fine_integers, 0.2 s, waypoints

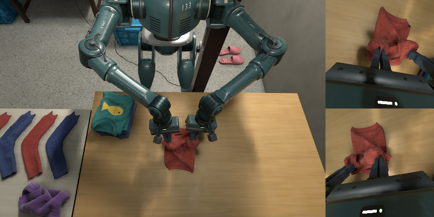R 584 -6 82, 25 18 -95, 4 -98 -17, 3. L 576 101 80, 25 -17 -95, -5 -99 16, 5. Base. Camera 817 -41 859, -43 2 -90, 0 100 2
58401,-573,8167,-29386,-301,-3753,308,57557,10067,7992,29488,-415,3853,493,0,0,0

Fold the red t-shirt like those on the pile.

58677,-627,6966,-29383,-306,-3772,0,57695,10040,6892,29479,-413,3853,0,-8,-15,-1
